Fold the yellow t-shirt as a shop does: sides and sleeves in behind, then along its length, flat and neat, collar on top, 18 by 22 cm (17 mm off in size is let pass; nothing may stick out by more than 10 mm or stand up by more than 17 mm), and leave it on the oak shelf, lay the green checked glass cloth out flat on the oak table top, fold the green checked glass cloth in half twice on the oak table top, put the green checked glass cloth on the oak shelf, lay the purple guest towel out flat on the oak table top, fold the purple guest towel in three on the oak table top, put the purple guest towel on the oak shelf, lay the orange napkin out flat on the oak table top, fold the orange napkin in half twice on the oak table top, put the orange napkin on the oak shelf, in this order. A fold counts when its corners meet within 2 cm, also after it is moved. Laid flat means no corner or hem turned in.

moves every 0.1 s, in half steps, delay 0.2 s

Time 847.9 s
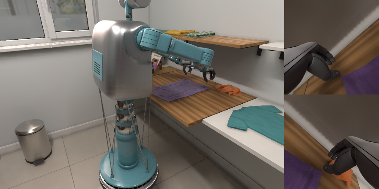C524 R623617575526595515583470548028t515525624i521569626m504568625e578554488 L594617625526595515417530452028t515475624i521431626m504432625e496555630

R499514497489496515500 L499514497493508517500
R499516497488494516500 L499514497492508518500
R498516499489494519500 L498516499491508520500
R499516497489496519500 L498518499491508520500
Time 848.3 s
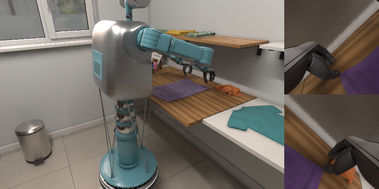C524 R622620575517598509584481551028t515525624i521569626m504568625e578553490 L594620624517598509413519455028t515475624i521431626m504432625e497553629

R498516499490496517500 L499516497492508518500
R499518497488496516500 L499516497492508518500
R500520500489496515500 L499520497491506516500
R500522500493496512500 L501522498493504512500
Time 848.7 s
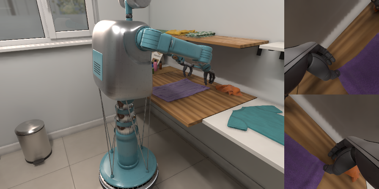C524 R622624574503600502583496555028t515525624i521569626m504568625e577552494 L593624624503600502408504460028t515475624i521431626m504432625e501552626

R498524499 L501524498
R499524497499500502500 L500524500499502502500
R501522498 L499524502
R500520500 L500522500
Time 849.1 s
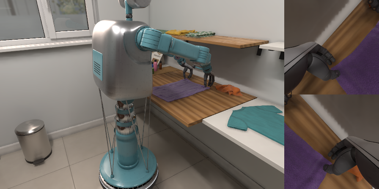C524 R621628574496600497582505557028t515525624i521569626m504568625e575553498 L593628623496600498407495463028t515475624i521431626m504432625e504553622

R499516502 L501514498
R500510500 L500508500
hold
R500502500
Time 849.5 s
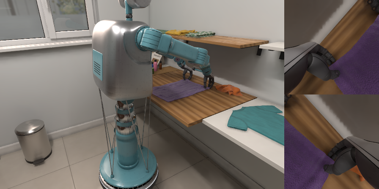C524 R621632574496600497582505557028t515525624i521569626m504568625e573556500 L593632623496600498407495463028t515475624i521431626m504432625e504556619

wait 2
R498502499t500504500i500493500m500495500 L498502499t500495500i500506500m500504500
R497502498 L496502500
R496502495t500504500i500493499m500495500 L494502499i500506500m500504500
R496502495t500505500i500493499m500495500 L494502499t500495500i500506500m500504501
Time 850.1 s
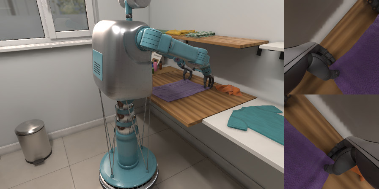C524 R621632574496600497582505557024t515526624i521566626m504566625e573556500 L592632623496600498407495463024t515473624i521434626m504434625e504556619

R495502497i500494500m500495500 L495502497i500506500m500504501
R495502497t500504500m500495500 L495502497t500496500i500507500m500505500
R496502495t500504500i500495500m500495500e505492496 L494502499t500496500i500507499m500506499
R496502495t500504500i500494500m500495500e505492496 L492502498t500496500i500507499m500506499
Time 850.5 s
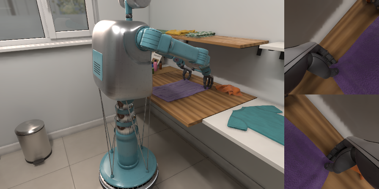C524 R620632573496600497582505557012t515532624i521558626m504560626e574556499 L591632623496600498407495463013t515468624i521441626m504438626e503556621

R496502495t500504500i500493499m500494499 L492502498t500496500i500507499m500505500
R495502497t500504500i500493499m500494500 L495502497t500496500m500504500
R497502498t500505500i500493498m500495500 Lt500495500i500507499m500505500e503494502
Rt500501500m500494500 Lt500494500i500503500m500506500
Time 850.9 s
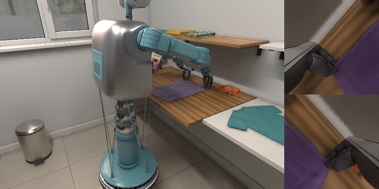C524 R619632572496600497582505557004t515535625i521553626m504554626e575555497 L590632622496600498407495463004t515465625i521446626m504444625e502555622

Rt501509498i499492498m500496498 Lt500498499m500506499
Rt502524491i498483493m501491495 Lm500507499
Rt504537482i497474487m501487492 Lt501481493i498513495m500506496
Rt505541478i497472485m501485491 Lt503466486i497521490m501510494
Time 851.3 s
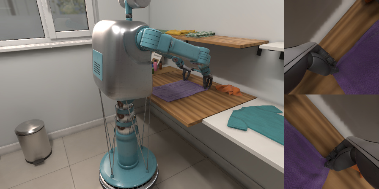C524 R618632572496600497582505557002t515535625i521552626m504552627e575554497 L590632622496600498407495463002t516466626i522448626m504448626e502554623

Lt505455478i497527486m501512492
Li497527485
Lm500513492
hold
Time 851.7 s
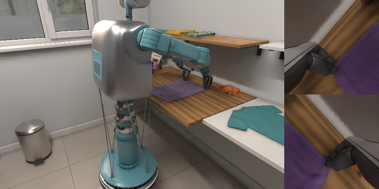C524 R618632572496600497582505557001t515536625i521551626m505552626e575555497 L589632622496600498407495463000t516464625i522449626m506449626e502554623

hold
R500500500 L499500502
R498496499 L499496502m501514492
R497486498 L498488499500498500500
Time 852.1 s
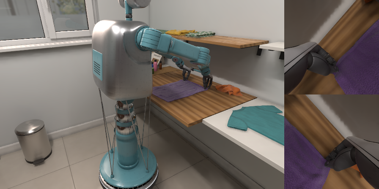C524 R618632572496600497582505557001t515536625i521551626m504552626e575555497 L589632622496600498407495463000t516463625i521448626m504449626e502554623

R496476495 L495476497500496500500
R494472494500502500500 L493472496500496500500i496529484
R493474496 L494474494500496500500
R497480498 L497480498
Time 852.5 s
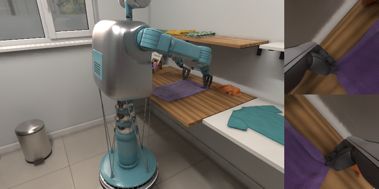C524 R617629571496600497582505557001t515536625i521551626m504552626e576553495 L588629621495600498408495461000t516463625i521448626m503449626e501553625

R497488501 L498488499
hold
hold
hold
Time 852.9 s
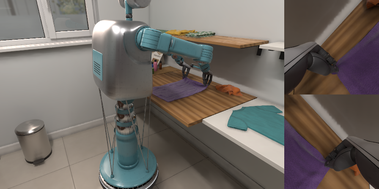C524 R617625571496600497583505556001t515536625i521551626m504552626e578551493 L588625621495600498409495460000t516463625i522448626m503449626e500551627

hold
R497498498500502500500 L497498498501498498500
R495492497501502498500 L495492497
R490482494502504497500 L490482494502496497500
R483474490503504495500 L483474490504492493500
R477468487505506491500 L478468485505490491500
